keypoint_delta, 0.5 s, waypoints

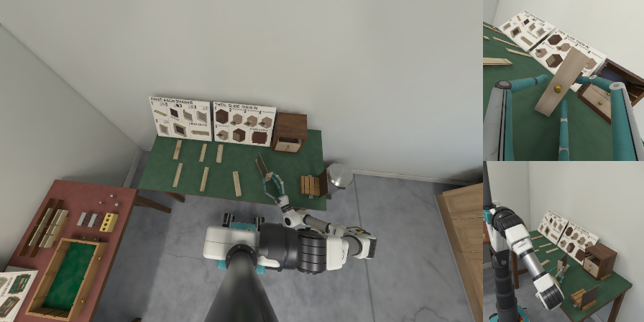R 182 1101 367, -38 1 92, 92 -4 38, 64, tips 0 -43 199, 31 19 199, -30 19 199. Base. Camera 1181, 0 92 40, 100 1 0

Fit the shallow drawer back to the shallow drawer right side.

R506465468503494501495501499t500505500i501499500m497500501 B500500500
